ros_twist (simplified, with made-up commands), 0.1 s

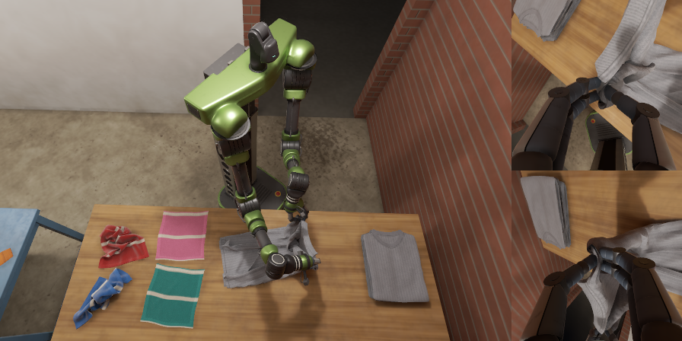R 610 -336 1046, 34 39 -86, -57 -64 -52, 0, tips 0 -6 144, 12 11 145, -12 10 146. L 457 -191 1045, 51 7 -86, -34 -90 -28, 0, tips 0 15 143, 12 -1 145, -12 0 146. Base. Camera 522 -634 2293, -28 36 -89, 78 62 0

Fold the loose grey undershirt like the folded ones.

right_twist: {linear: {x: -0.057, y: -0.059, z: 0.071}, angular: {x: 0.15, y: -0.08, z: -0.01}}
right_gripper: {position: 0.000}
right_thumb: {thumb_x: 0.000, thumb_y: 0.000, thumb_z: 0.000}
right_index: {index_x: 0.000, index_y: 0.000, index_z: 0.000}
right_middle: {middle_x: 0.000, middle_y: 0.000, middle_z: 0.000}
left_twist: {linear: {x: -0.066, y: -0.072, z: 0.071}, angular: {x: 0.10, y: -0.13, z: 0.09}}
left_gripper: {position: 0.000}
left_thumb: {thumb_x: 0.000, thumb_y: 0.000, thumb_z: 0.000}
left_index: {index_x: 0.000, index_y: 0.000, index_z: 0.000}
left_middle: {middle_x: 0.000, middle_y: 0.000, middle_z: 0.000}
cmd_vel: {linear: {x: 0.000, y: 0.000}, angular: {z: 0.00}}
